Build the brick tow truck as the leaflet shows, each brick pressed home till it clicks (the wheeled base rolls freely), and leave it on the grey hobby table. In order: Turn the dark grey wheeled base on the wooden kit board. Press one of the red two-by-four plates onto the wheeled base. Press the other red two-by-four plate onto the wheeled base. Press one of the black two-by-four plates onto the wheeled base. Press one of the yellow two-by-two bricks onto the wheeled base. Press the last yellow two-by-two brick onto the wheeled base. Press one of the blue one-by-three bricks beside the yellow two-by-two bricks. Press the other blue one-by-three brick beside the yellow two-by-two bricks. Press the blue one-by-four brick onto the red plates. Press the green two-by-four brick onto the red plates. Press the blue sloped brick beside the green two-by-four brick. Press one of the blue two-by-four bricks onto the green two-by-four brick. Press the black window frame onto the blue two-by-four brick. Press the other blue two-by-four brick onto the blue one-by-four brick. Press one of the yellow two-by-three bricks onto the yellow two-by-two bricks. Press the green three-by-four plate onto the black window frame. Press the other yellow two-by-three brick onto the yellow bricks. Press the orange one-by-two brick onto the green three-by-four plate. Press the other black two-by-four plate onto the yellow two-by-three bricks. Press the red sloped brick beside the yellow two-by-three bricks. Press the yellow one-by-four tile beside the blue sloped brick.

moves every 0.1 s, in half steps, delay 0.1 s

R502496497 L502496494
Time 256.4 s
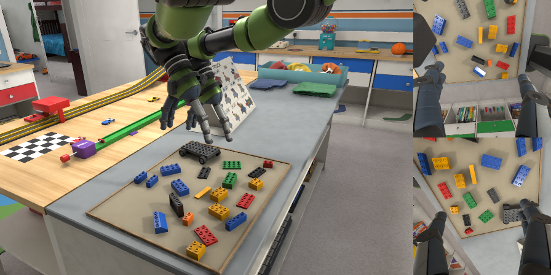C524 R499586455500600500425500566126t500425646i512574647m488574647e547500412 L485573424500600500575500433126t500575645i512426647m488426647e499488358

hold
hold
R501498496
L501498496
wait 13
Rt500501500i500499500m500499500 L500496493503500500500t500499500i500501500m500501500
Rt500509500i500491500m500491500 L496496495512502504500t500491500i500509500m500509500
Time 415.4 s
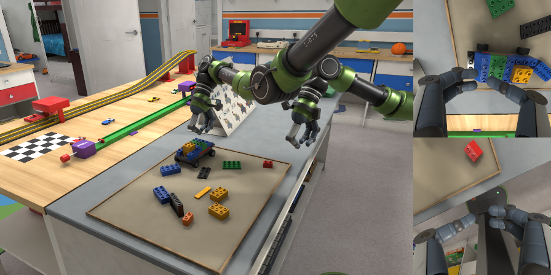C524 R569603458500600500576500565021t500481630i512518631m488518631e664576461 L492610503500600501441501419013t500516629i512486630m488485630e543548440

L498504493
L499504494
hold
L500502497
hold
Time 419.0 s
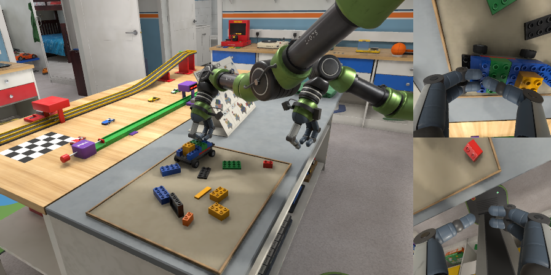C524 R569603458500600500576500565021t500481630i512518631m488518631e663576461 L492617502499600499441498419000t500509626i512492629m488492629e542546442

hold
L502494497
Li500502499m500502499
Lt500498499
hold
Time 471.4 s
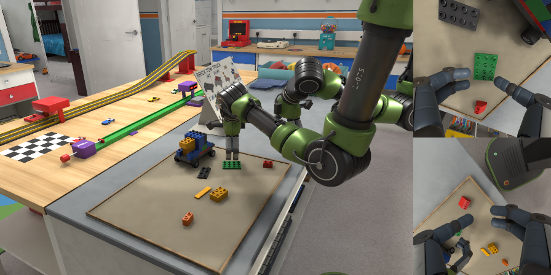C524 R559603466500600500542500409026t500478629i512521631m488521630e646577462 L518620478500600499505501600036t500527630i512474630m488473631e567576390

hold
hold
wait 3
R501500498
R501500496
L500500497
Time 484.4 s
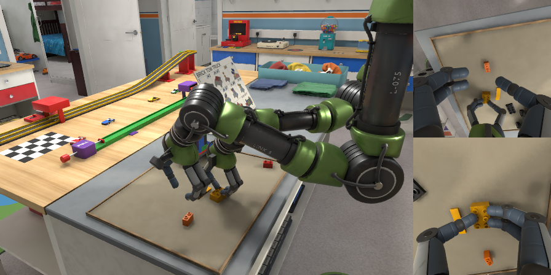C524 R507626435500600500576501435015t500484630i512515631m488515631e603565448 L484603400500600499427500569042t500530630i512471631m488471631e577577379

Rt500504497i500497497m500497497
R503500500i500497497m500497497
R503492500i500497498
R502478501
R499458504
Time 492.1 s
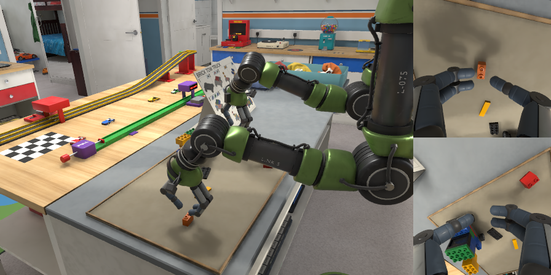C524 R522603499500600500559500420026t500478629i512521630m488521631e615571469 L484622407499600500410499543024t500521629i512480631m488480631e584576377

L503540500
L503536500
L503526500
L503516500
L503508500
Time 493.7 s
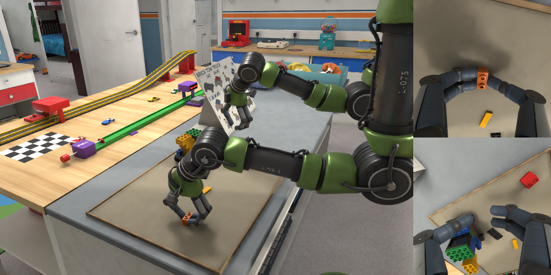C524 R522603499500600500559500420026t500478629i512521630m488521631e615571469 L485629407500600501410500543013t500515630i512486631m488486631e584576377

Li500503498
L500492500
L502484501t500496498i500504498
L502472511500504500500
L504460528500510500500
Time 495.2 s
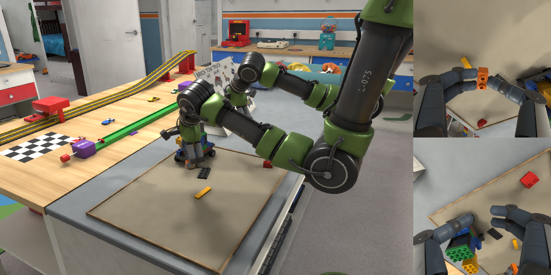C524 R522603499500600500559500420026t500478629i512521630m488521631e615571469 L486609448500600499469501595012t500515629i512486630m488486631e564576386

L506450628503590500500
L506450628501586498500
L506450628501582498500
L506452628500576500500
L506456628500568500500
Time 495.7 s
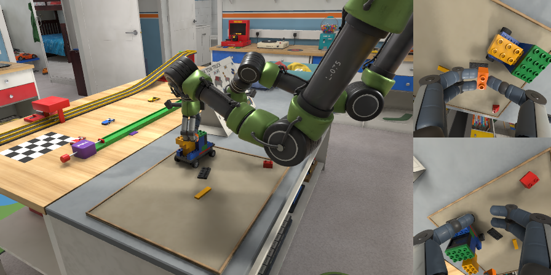C524 R522603499500600500559500420026t500478629i512521630m488521631e615571469 L486599474500600499530501596012t500515629i512486630m488486631e546570402

L506466625500558500500
L506490598501540498500
L504514564501524498500
L504524531
L502520511
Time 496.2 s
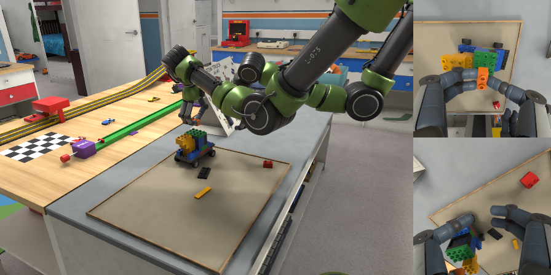C524 R522603499500600500559500420026t500478629i512521630m488521631e615571469 L487597494500600499559501581012t500515629i512486630m488486631e536559419

L502512501502500501500
hold
hold
hold
L503498500
hold
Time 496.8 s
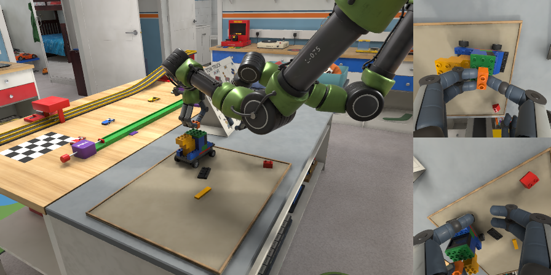C524 R522603499500600500559500420026t500478629i512521630m488521631e615571469 L487599495500600499560500580012t500515629i512486630m488486631e536559420

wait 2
L502510497500498500500
L501520496
L502522494
L501514496500498500500
L501508498
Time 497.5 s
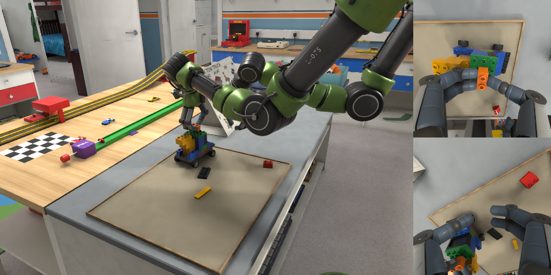C524 R522603499500600500559500420026t500478629i512521630m488521631e615571469 L487602495500600499559500581012t500515629i512486630m488486631e536559419

hold
L503504500i500503499m500504498
L503504500
hold
hold
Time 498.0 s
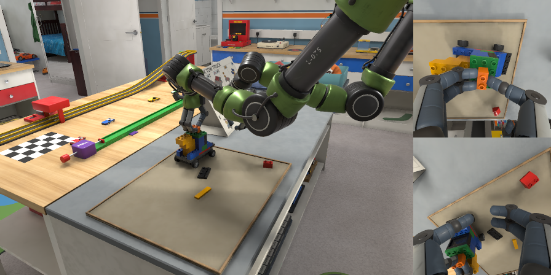C524 R522603499500600500559500420026t500478629i512521630m488521631e615571469 L487603495500600499558500581012t500515629i512486631m488486630e536560419

hold
L501502498499500502500t500495498i500504498
L501506498496500502500t500492496i500507497m500507497
L504510498t500490495i500508496m500509496
L504512498496500502500
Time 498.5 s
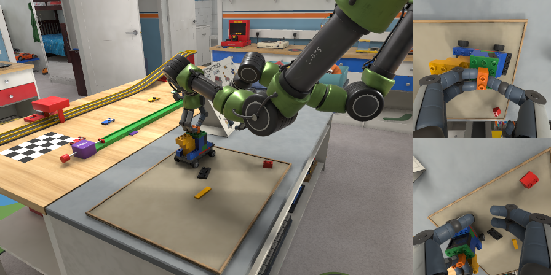C524 R522603499500600500559500420026t500478629i512521630m488521631e615571469 L487603495500600499558501581010t500514629i512487630m488486630e537560419

L504514498
L504514498t500491495
hold
hold
L502508497501500498500
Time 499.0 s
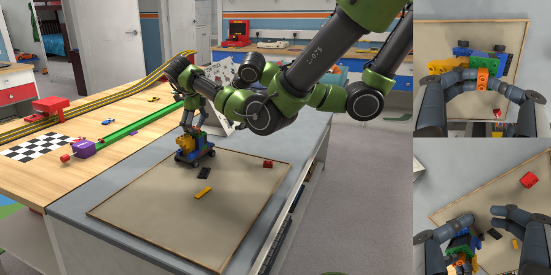C524 R523603499500600500559501420026t500478629i512521630m488521631e615571469 L487604495499600497558503581010t500514628i512487630m488487630e537559420

L502504497
L502502497502500497500
L502498497502500497500
R501498498
hold
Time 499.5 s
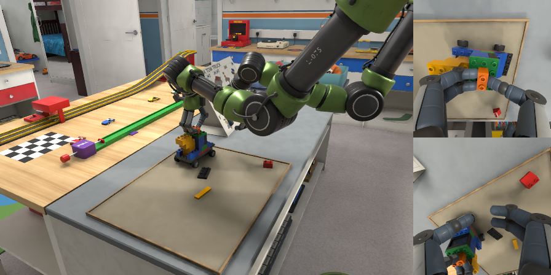C524 R522603499500600500559500420026t500478629i512521630m488521631e615571469 L487604495500600499558501581010t500514628i512487630m488487630e536559419

hold
L504498498t500492496i500506498m500507497
L503496500t500497499i500502499m500503499
L503494500t500501500i500499500m500499500
L503486500t500502500i500498500m500498500
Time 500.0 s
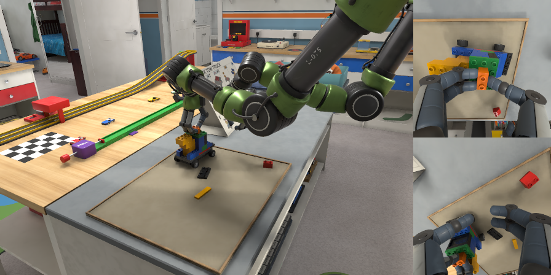C524 R522603499500600500559500420026t500478629i512521630m488521631e615571469 L487604495500600499558501581011t500515629i512486630m488486630e536560419

L502464497t500503500i500497500m500497500
L504446491500496500500t500504499i500496499m500496499
L516454459494480501500t500511500i500489500m500489500
L530480427486460502500t500518505i500482505m500482505
L541518400476436505500t500523516i500476516m500476516
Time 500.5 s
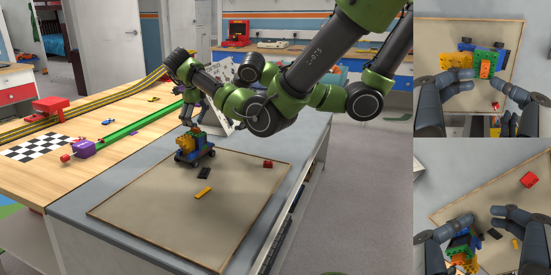C524 R522603499500600500559500420026t500478629i512521630m488521631e615571469 L488597492500600498554502584028t500524629i512478630m488478630e537560419

L544546393470420507500t500516515i500482515m500482515
L543568394468416509500t500508509
L539578402472422511500t500504503i500497503m500497503
L530576427480444510500
L520566455487466508500
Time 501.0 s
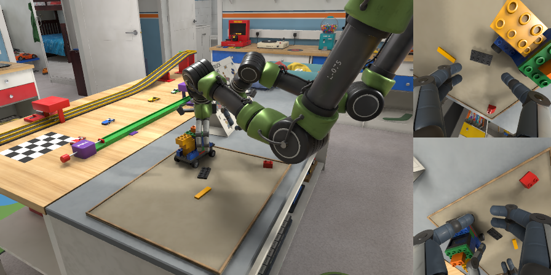C524 R522603499500600500559500420026t500478629i512521630m488521631e615571469 L496608470502598479504521598071t500544645i512456646m488456646e550570405

L510548477
L504532491
hold
hold
hold
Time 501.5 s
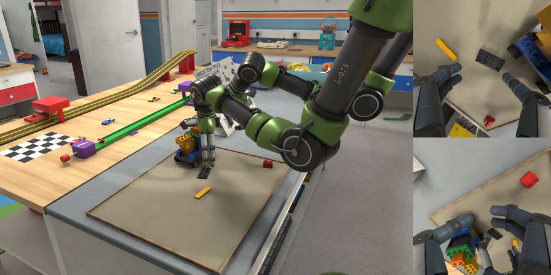C524 R522603499500600500559500420026t500478629i512521630m488521631e615571469 L498616466502597475494525597072t500545645i512456647m488456647e555573400

L503500500
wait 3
L500504500
L500510500
L500520500
L500526500
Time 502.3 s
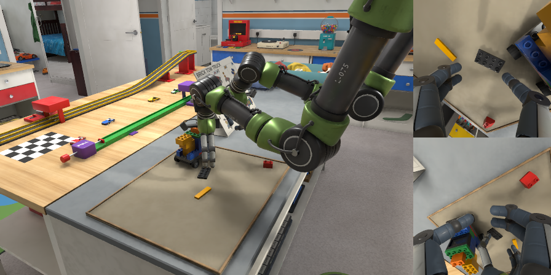C524 R522603499500600500559500420026t500478629i512521630m488521631e615571469 L498617466502597475494525597072t500545645i512456647m488456647e556573400

L500530497
L500528497
L498522489
L497512480
L497506478
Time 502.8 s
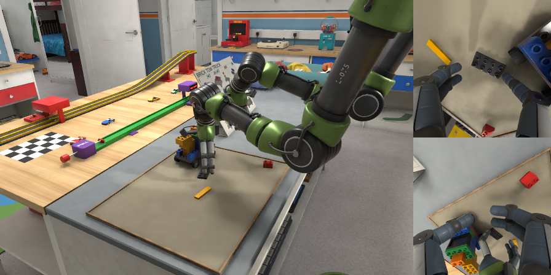C524 R522603499500600500559500420026t500478629i512521630m488521631e615571469 L497623466502597475494525597072t500545645i512456647m488456647e556573400

L497500480
L500492490
L501482498
L503460502
L503442502
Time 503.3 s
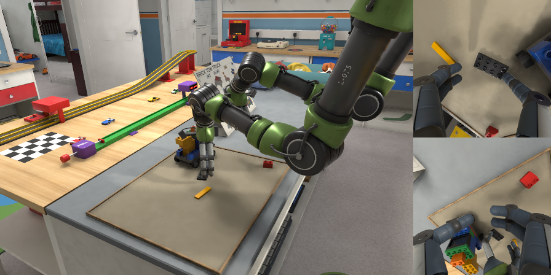C524 R522603499500600500559500420026t500478629i512521630m488521631e615571469 L497622463502597475494525597073t500546645i512456647m488456647e557573398

L502448501
hold
hold
hold
hold
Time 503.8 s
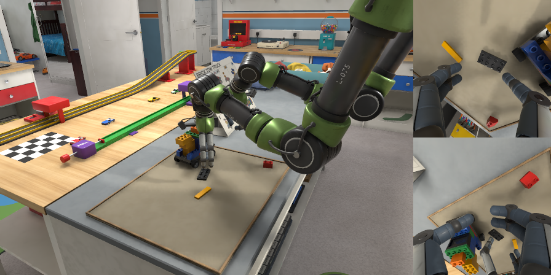C524 R522603499500600500559500420026t500478629i512521630m488521631e615571469 L497615463502597475494525597073t500546645i512456647m488456647e556573399

R484504478500490500500t500503500i500498500m500497499 L492494474502496501500
R465510456500478500500t500504499i500497499 L478488446503490502500
R440516427500458500500t500502500i500498500m500498500 L462482411506482505500
R425520407500442500500t500505498i500496499m500496499 L449478388510474507500
R413524396500428500500t500500501i500500501m500500501 L443476374514468508500
R410530391500422500500t500499501 L440474367514464508500
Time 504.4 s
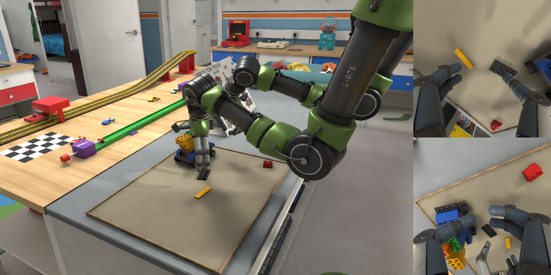C524 R515605490500600500573500432019t500482628i512518630m488518630e611569467 L492613452502598478486522597073t500545645i512456647m488456647e558574394

R413544396497426500500m500501500 L442472368517460508500
R421556405497436500500 L442474368515458507500
R445564433499456502500 L442474368515458507500
R471562463 L442474368515458507500
R491550486 L442474368514462505500
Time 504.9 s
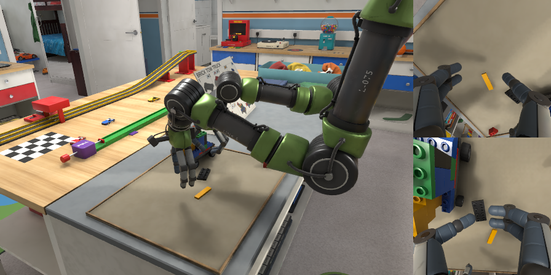C524 R497614470501600500596499473020t500481629i512518631m488518630e600564463 L479608426502600490459510591073t500545645i512456647m488456647e562576385

R500534497 L444474372512466504500
L451476390509474502500
R502508501499500502500 L463482414506480502500
L478488446
hold
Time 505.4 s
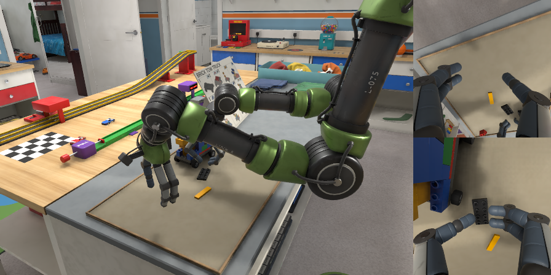C524 R496621468500600500597500477020t500481629i512518631m488518630e599564463 L468603402501600500439501580073t500545645i512456647m488456647e559576381

R504498501 L499496492
hold
hold
hold
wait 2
L504498501
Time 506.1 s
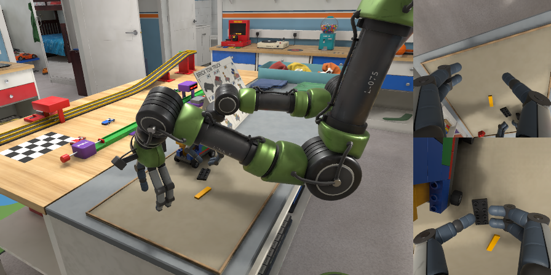C524 R496622468500600500597500477020t500481629i512518631m488518630e600564463 L466603399500600500438500578073t500545645i512456647m488456647e559576381

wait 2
R502514501
R500530500 L502498501
R500538500
R502536501
R503526500
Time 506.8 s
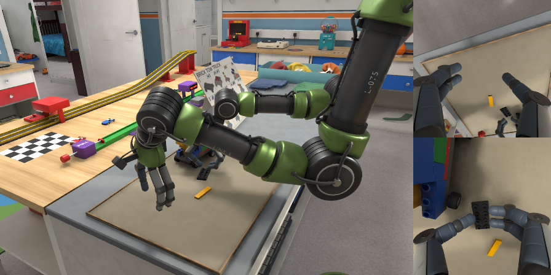C524 R496626468500600500597500477020t500481629i512518631m488518630e599564463 L466603399500600500438500578073t500545645i512456647m488456647e559576381

R503516500
R503508500
hold
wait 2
Rt500505500i500495499m500495500
hold
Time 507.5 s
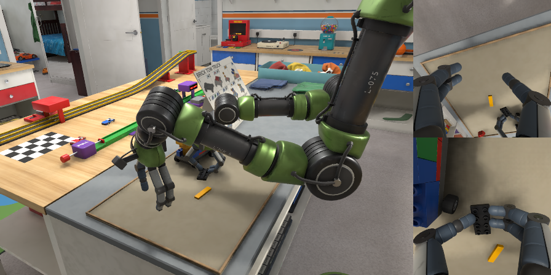C524 R496629468500600500597500477020t500481629i512518631m488518630e599563463 L466603399500600500438500578073t500545645i512456647m488456647e559576381

Ri500495500
Rt500501500i500499500m500499500
Rt500502499i500498499m500498499
Rt500504497
R503498500i500497498m500497498
R503492500t500504498
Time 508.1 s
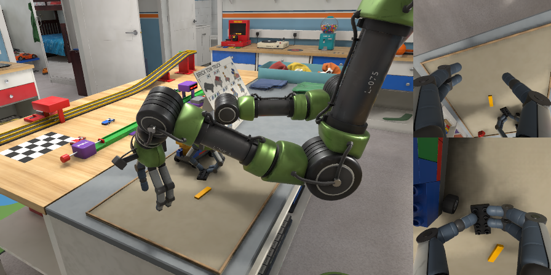C524 R495629468500600500597500477015t500483630i512516631m488516631e599563463 L466603399500600500438500578073t500545645i512456647m488456647e559576381

R503478500i500497499
R502458501
R499434504500502500500
R494408508500508500500t500503499i500498499m500497499
R484390518500518500500
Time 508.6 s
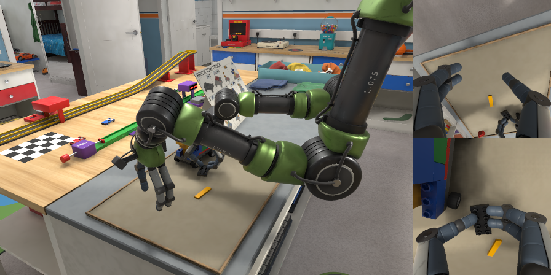C524 R496624469500600500597500477015t500484629i512515631m488516631e599564463 L466603399500600500438500578073t500545645i512456647m488456647e559576381

R471382528500530500500
R458386539500542500500
R449392547500548500500
R442404554500548500500
R437422560501542498500
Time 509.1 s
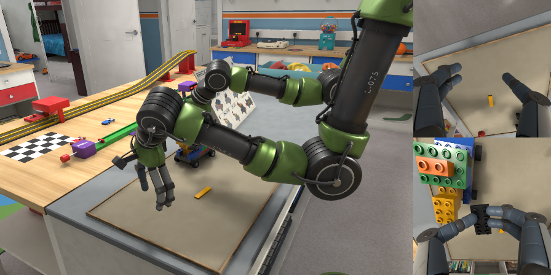C524 R489602474500600500590500457014t500484629i512515630m488516631e591558464 L466603399500600500438500578073t500545645i512456647m488456647e559576381

R444454553501530498500
R465494536
R487522518502508501500
R499528504
R503518500
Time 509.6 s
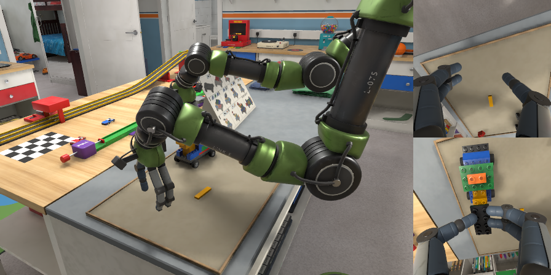C524 R479594483501600500580499440014t500484629i512515630m488516631e579547467 L466603399500600500438500578073t500545645i512456647m488456647e559576381

R503508500
hold
hold
hold
hold
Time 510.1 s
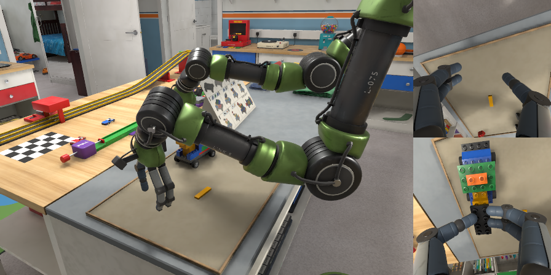C524 R479597483500600500579500439014t500484629i512515630m488516631e580548467 L466603399500600500438500578073t500545645i512456647m488456647e559576381

R503506500503502502500
R504514498504504505500
R504518498
R503514500
hold
R503506500
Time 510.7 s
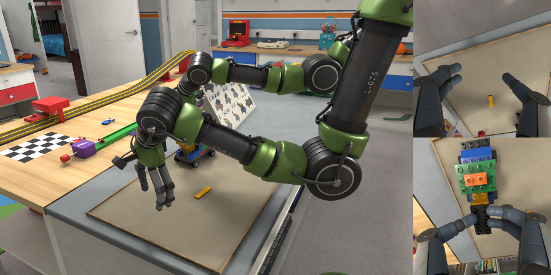C524 R479600483498600502578503438014t500484629i512515630m488516631e581549466 L466603399500600500438500578073t500545645i512456647m488456647e559576381

R503504500
R503504500
hold
hold
hold
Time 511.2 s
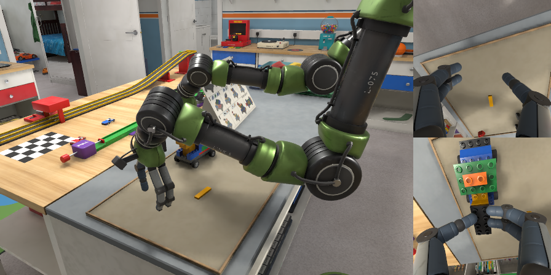C524 R479601483498600502578503438014t500484629i512515630m488516631e581549466 L466603399500600500438500578073t500545645i512456647m488456647e559576381

R503496500
R503492500
R503490500
R503490500
R504492501502500501500i500499500
hold
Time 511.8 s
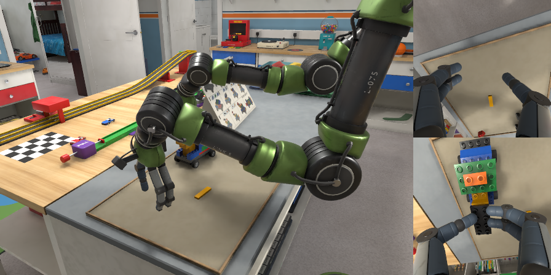C524 R479600483498600502578503438014t500484630i512515630m488515631e581549466 L466603399500600500438500578073t500545645i512456647m488456647e559576381

R504498501
R504502501502500501500
R504504501
R503504500
R503504500
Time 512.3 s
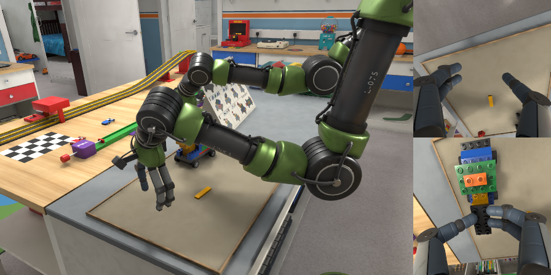C524 R479600483497600503578504438014t500484629i512515631m488516631e581550466 L466603399500600500438500578073t500545645i512456647m488456647e559576381

R503504500
hold
hold
R504506501
R504512501
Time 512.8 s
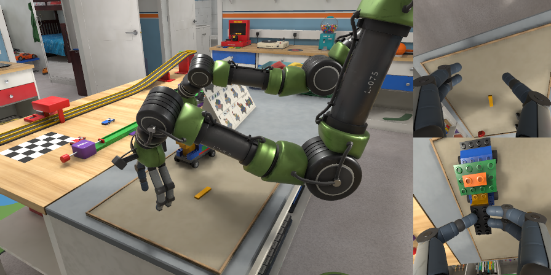C524 R479601483497600503578504438014t500484629i512515631m488516631e581550466 L466603399500600500438500578073t500545645i512456647m488456647e559576381

R506520499m500497498
R507526500i500498500m500496498
R507534500t500504498
R510540500t500504499
Ri500497500m500497500
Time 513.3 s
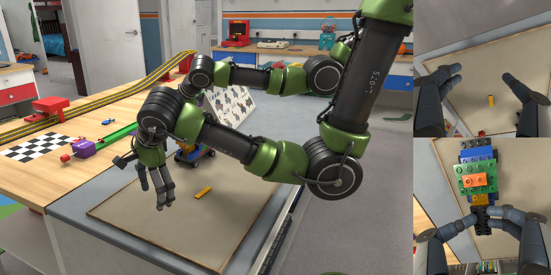C524 R479601483496600503578505438015t500484628i512515630m488516630e581550466 L467602399500600500438500578073t500545645i512456647m488456647e559576381

hold
R509528502
R508518503
R508510503
R506502502
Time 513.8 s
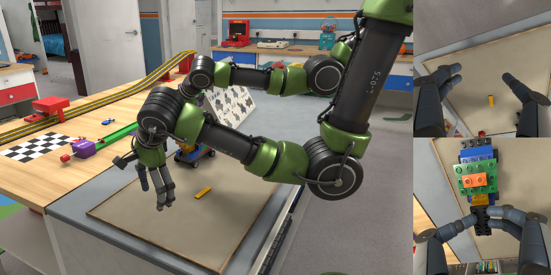C524 R479601483496600503578506438015t500483628i512515629m488516629e581550466 L467603399500600500438500578073t500545645i512456647m488456647e558576381

R506502502
R504502501
Ri500497499m500496499
hold
hold
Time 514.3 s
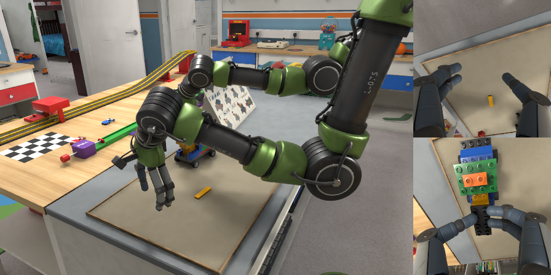C524 R479601483497600503578504438015t500484629i512515630m488516631e581550466 L466603399500600500438500578073t500545645i512456647m488456647e559576381

R506508499501500498500
R506514499502500497500
R507524500
R510534500502500497500
R510542500
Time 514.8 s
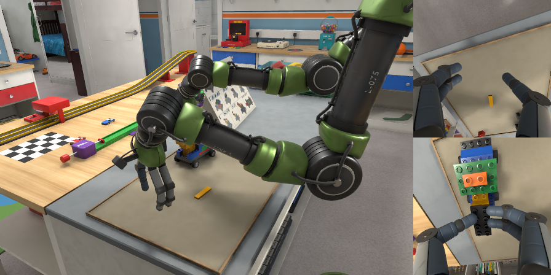C524 R479602483497600504578505438015t500484629i512515630m488515630e581549466 L467602399500600500438500578073t500545645i512456647m488456647e559576381

R513544500
R513544500
R513540500
R512530501
R509518502498502496500
